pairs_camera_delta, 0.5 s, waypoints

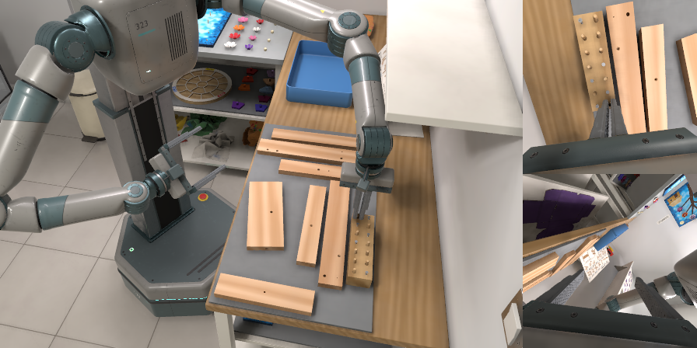R -152 -72 1302, 69 -52 51, -52 -84 -15, 120. L 268 109 1235, 1 71 70, -98 -14 16, 6. Base. Camera 1818, -1 -71 -71

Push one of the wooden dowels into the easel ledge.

R: position x=+0 y=+0 z=+0 rotation rx=-0.1 ry=+0.0 rz=+0.0 | L: position x=-56 y=-31 z=-21 rotation rx=+0.9 ry=-1.8 rz=-1.6 grip=-6 | base forward=+0 left=+0 turn_left=+0.0
